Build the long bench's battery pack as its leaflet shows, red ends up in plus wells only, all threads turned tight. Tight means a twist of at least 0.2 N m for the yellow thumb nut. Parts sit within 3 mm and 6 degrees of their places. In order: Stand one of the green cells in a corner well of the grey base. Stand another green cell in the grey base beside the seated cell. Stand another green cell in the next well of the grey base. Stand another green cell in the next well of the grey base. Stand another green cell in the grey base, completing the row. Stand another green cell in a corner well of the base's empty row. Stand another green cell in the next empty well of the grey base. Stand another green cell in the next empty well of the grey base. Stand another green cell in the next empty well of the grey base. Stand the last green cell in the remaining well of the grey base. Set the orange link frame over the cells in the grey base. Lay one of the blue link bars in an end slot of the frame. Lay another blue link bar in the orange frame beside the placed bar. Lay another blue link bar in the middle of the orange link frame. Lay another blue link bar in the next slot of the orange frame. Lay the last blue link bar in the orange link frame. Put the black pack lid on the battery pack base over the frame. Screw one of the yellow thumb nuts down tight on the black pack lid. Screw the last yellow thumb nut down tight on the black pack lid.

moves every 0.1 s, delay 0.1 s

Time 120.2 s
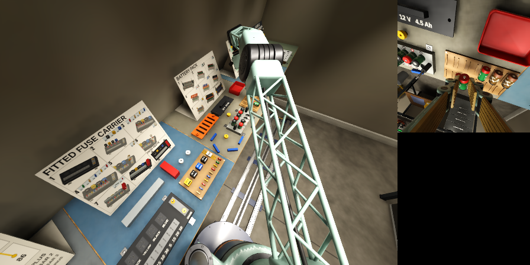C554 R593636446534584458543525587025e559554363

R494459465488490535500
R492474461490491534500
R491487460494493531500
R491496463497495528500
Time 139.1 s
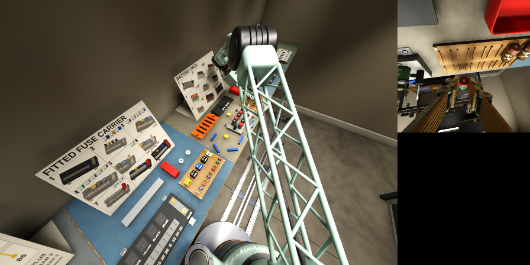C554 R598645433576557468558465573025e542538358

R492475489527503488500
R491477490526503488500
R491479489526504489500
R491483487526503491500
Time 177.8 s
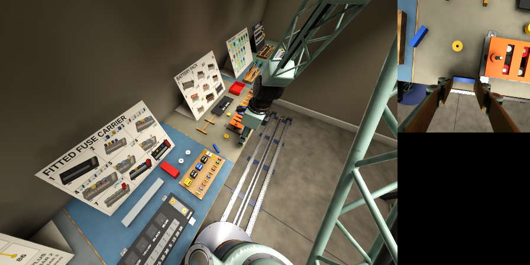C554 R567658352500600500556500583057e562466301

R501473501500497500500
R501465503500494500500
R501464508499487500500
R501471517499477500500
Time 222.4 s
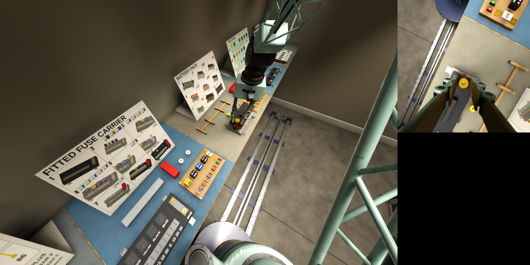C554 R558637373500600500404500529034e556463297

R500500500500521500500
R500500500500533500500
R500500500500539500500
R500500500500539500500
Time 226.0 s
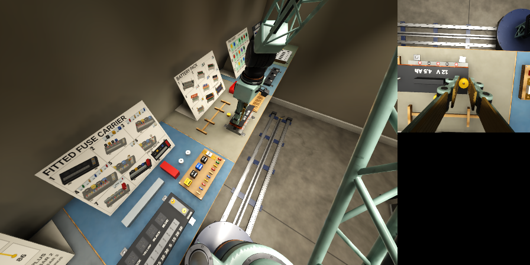C554 R558638373500600500425500434025e556463297

R500500500500539500500
R500500500500537500500
R500500500500523500500
hold
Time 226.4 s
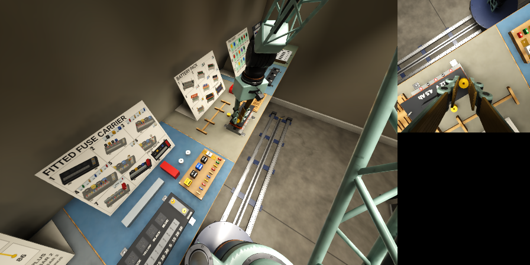C554 R558638373500600500403500478025e556463297

hold
hold
R500500500500497500510
R500500500500491500509
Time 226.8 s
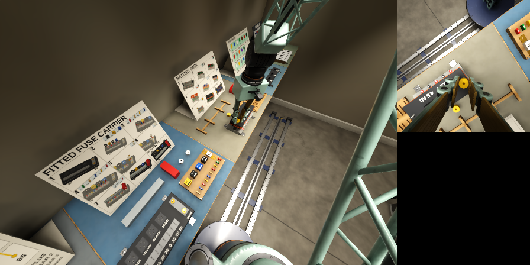C554 R558638373500600500403500477025e556463297

R500500500500478500500
R500500500500467500500
R500500500500462500500
R500500500500461500500
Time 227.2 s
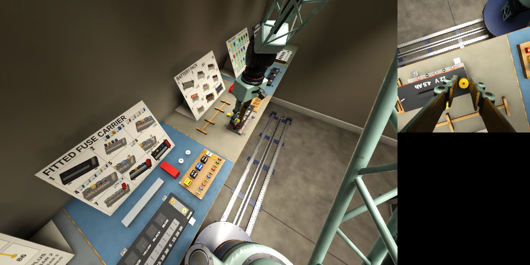C554 R558638373500600500422500437034e556463297

R500500500500460500500
R500500500500461500500
R500500500500461500500
R500500500500461500500
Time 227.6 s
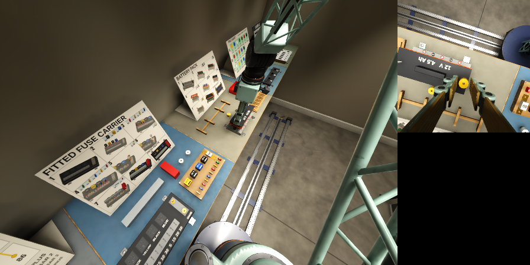C554 R558638373500600500472500404034e556463297

R500500500500461500500
R500500500500461500500
R500500500500461500500
R500500500500461500500
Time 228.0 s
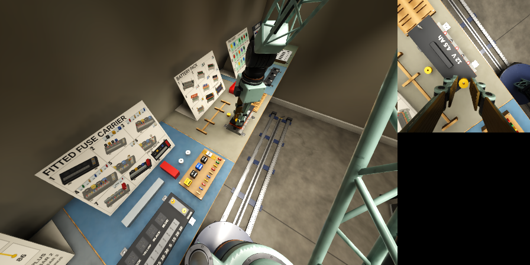C554 R558638373500600500532500405034e556463297

R500500500500461500500
R500500500500461500500
R500500500500461500500
R500500500500461500500
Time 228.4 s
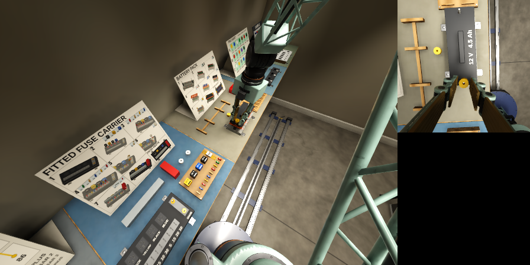C554 R558638373500600500580500440034e556463297

R500500500500461500500
R500500500500461500500
R500500500500461500500
R500500500500462500500
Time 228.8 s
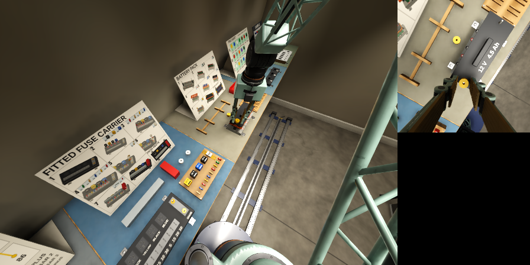C554 R558638373500600500600500496034e556463297

R500500500500461500500
R500500500500461500500
R500500500500461499500
R500500500500461499500
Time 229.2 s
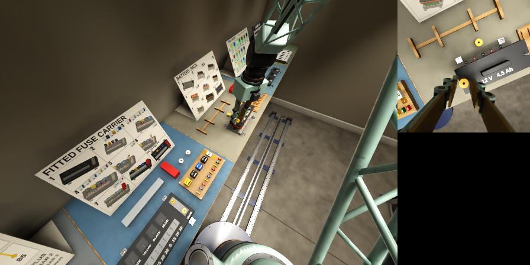C554 R558638373500600500585500553034e556463297

R500500500500461500500
R500500500500461500500
R500500500500461500500
R500500500500461500500
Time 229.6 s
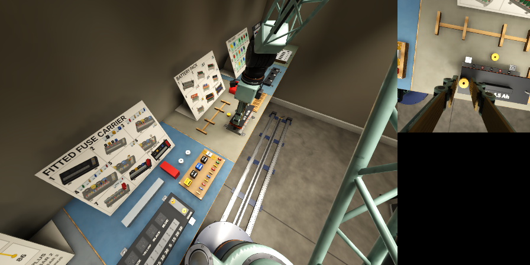C554 R558638373500600500540500592034e556463297

R501500500500461500500
R500500500500461500500
R500500500500462500500
R500500500500461500500
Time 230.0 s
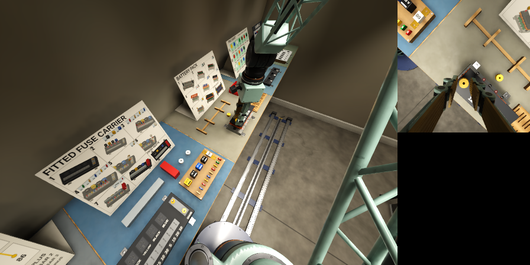C554 R558638373500600500481500598034e556463297

R500500500500461500500
R500500500500461500500
R500500500500461500500
R500500500500461500500
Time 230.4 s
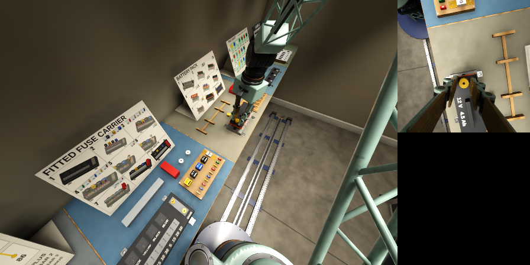C554 R558638373500600500428500570034e556463297

R500500500500461500500
R500500500500464500500
R500500500500478500500
hold
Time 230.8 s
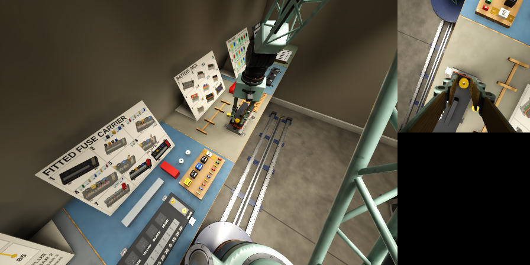C554 R558638373500600500404500528034e556463297

hold
hold
R500500500500503500480
R500500500500509500500
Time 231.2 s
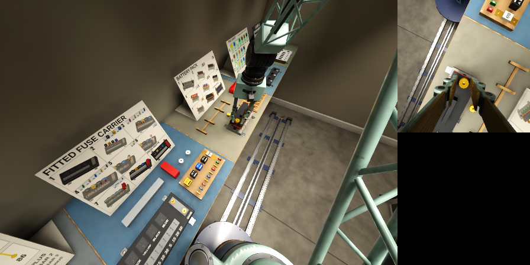C554 R558638373500600500404500529034e556463297

R500500500500521500500
R500500500500533500500
R500500500500539500500
R500500500500540500500
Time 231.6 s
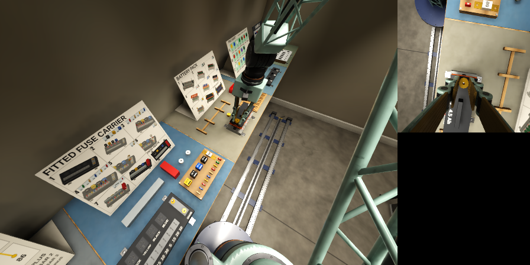C554 R558638373500600500426500567024e556463297

R500500500500539500500
R500500500500539500500
R500500500500539500500
R500500500500539500500
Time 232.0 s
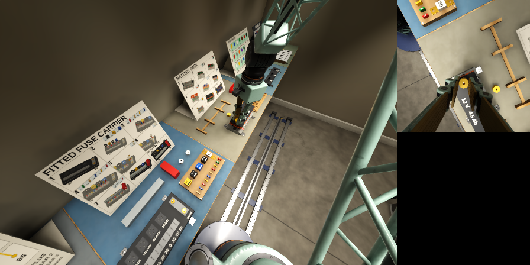C554 R558638373500600500477500597024e556463297

R500500500500539500500
R500500500500539500500
R500500500500539500500
R500500500500540500500
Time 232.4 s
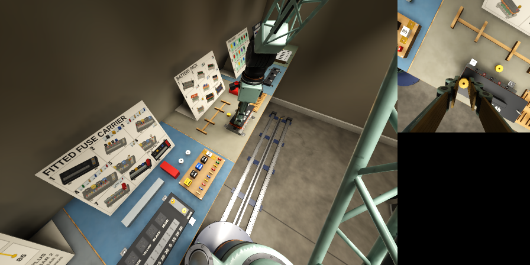C554 R558638373500600500536500593024e556463297

R500500500500540500500
R500500500500539500500
R500500500500538500500
R500500500500539500500
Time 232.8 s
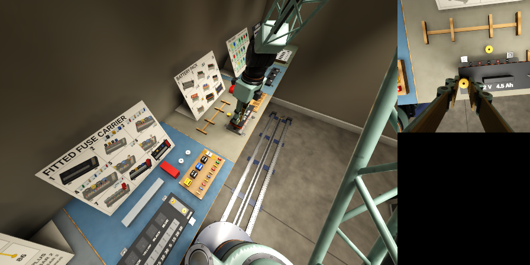C554 R558638373500600500583500556024e556463297

R500500500500539500500
R500500500500539500500
R500500500500539500500
R500500500500539500500
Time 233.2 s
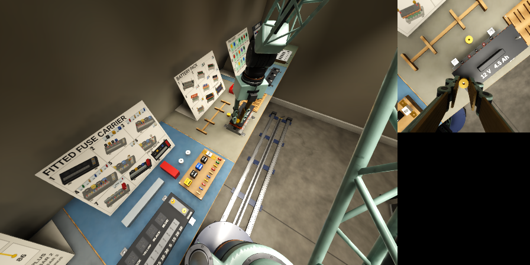C554 R558638373500600500600500499024e556463297

R500500500500540500500
R500500500500539499500
R500500500500539500500
R500500500500539500500
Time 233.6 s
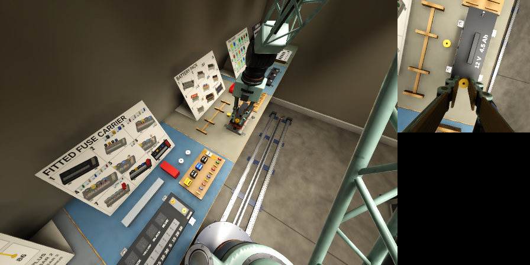C554 R558638373500600500582500442024e556463297

R500500500499539500500
R500500500500539500500
R500500500500539500500
R500500500500539500500
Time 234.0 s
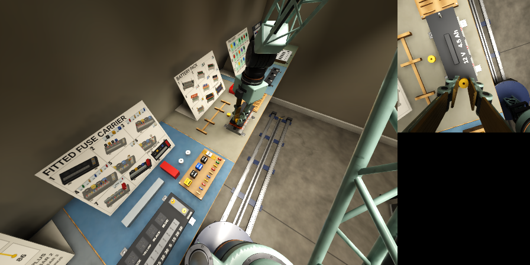C554 R558638373500600500534500406024e556463297

R500500500500539500500
R500500500500539500500
R500500500500539500500
R500500500500539500500
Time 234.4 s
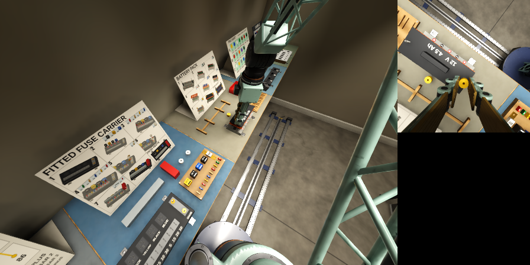C554 R558638373500600500475500403024e556463297

R500500500500539500500
R500500500500539500500
R500500500500539500500
R500500500500539500500
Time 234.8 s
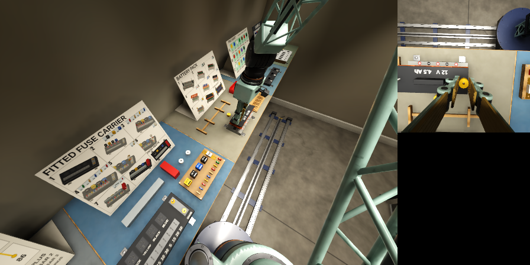C554 R558638373500600500425500434024e556463297

R500500500500540500500
R500500500500537500500
R500500500500522500500
R500500500500507500500
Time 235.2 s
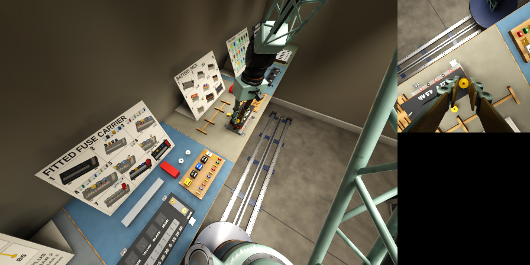C554 R558638373500600500402500478024e556463297

hold
hold
R500500500500497500510
R500500500500491500500
